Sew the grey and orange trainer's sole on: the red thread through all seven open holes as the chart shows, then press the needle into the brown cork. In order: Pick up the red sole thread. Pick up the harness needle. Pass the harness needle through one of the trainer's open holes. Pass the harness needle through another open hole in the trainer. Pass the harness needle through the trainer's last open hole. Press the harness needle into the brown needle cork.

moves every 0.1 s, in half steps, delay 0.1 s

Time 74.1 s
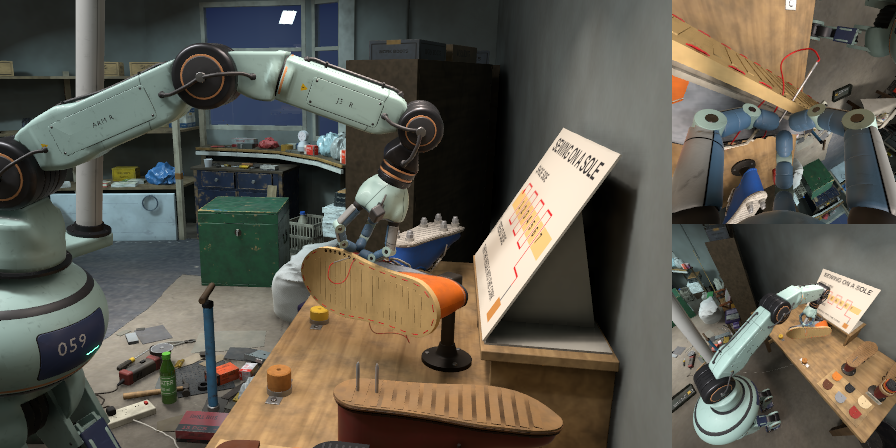C514 R510576505462591516432460562013t500486633i512507631m487508633e450500499

R501506498t500504500i497498502m504497500
R502506497t500505500i497498501
Rt500505500m505497500
Rt500504500i497497500m505497499
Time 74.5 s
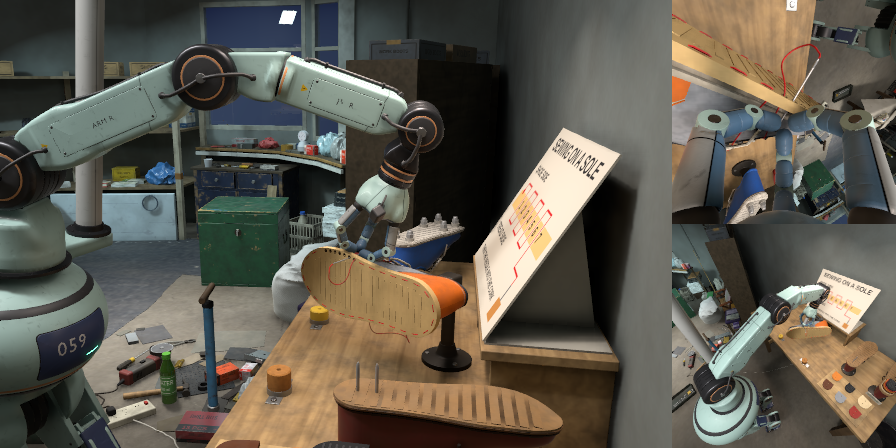C514 R511576505462591516432460562005t500490632i509506632m490505633e450501499

Rt500504500i497497500m505497499
Rt500505500i497497501m505497500
Rt500500499i501500501m503499500
Rt500503498i497497498m505498497
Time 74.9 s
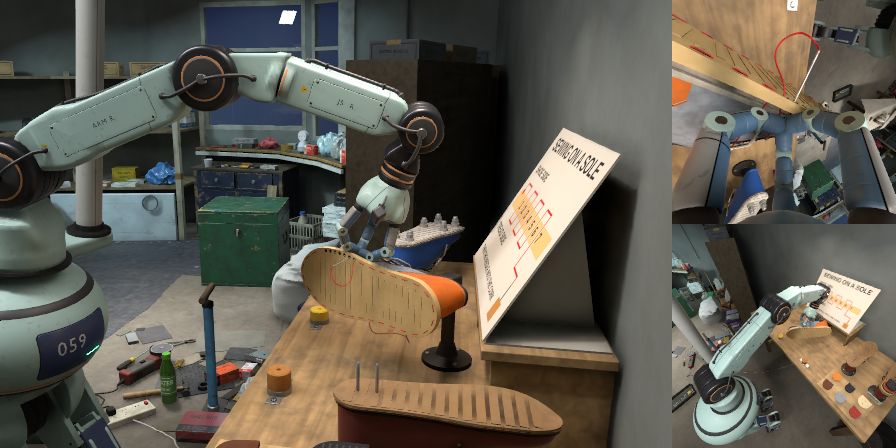C514 R511576505462591516432460562000t500494633i507505633m494503634e450501499

Rt500505497i494496496m507496495
R504502505501502496500
R512502511502506490500
R521500519503512482500
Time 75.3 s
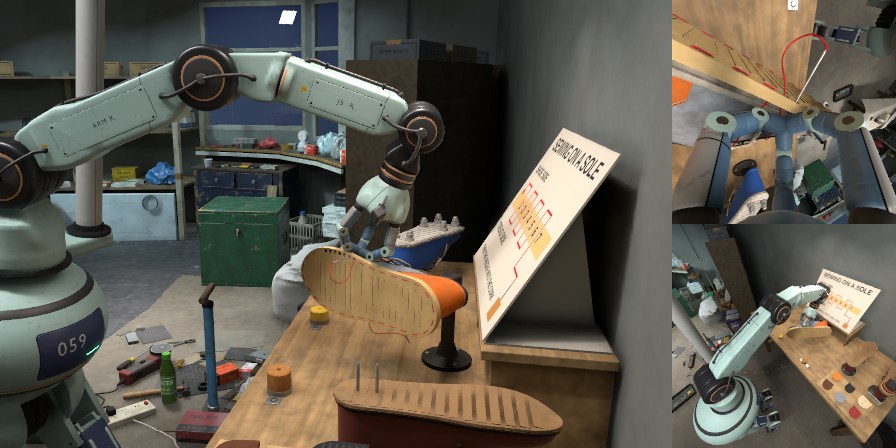C514 R511576506464592517432462562000t500494633i507505633m495503634e450500499

R527496524503516478500
R529496528503512482500
R532498532501508488500
R521500536
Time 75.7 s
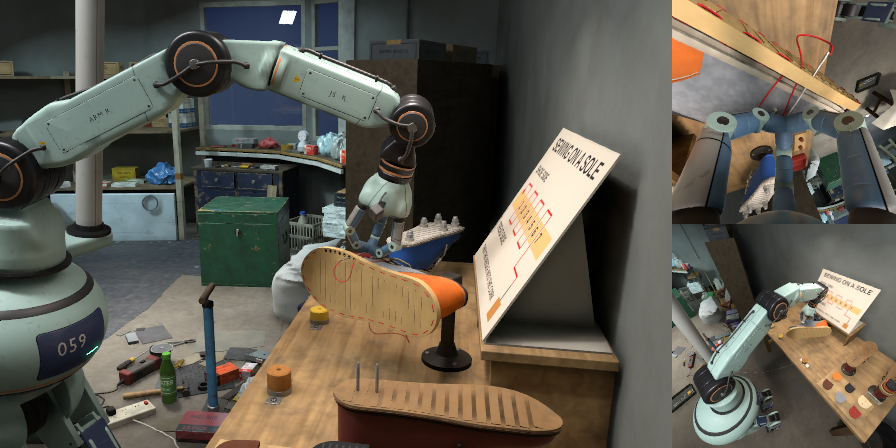C514 R518576511478595521433469568000t500494633i507505633m495503634e448496501

R502496543
R494494530
hold
R499502502
